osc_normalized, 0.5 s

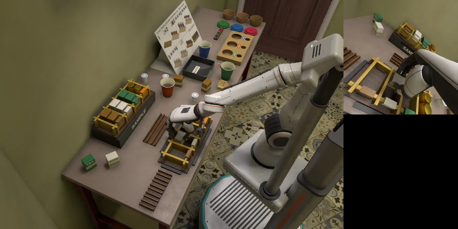R 388 281 79, 0 0 -100, 91 41 0, 35, tips 22 38 176, 34 94 178, 9 94 178, -14 57 91, -30 56 82. Base. Camera -223 886 1188, 49 -45 -75, -66 -75 1

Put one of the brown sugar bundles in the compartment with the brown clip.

[0.015, -0.028, 0.133, -0.002, 0.001, -0.007, 0.41, 0.000, 0.000, 0.000, 0.000, 0.000, 0.000, 0.000, 0.000, 0.000, 0.000, 0.000, 0.009, -0.001, 0.000, 0.009, 0.000, 0.000, 0.000]
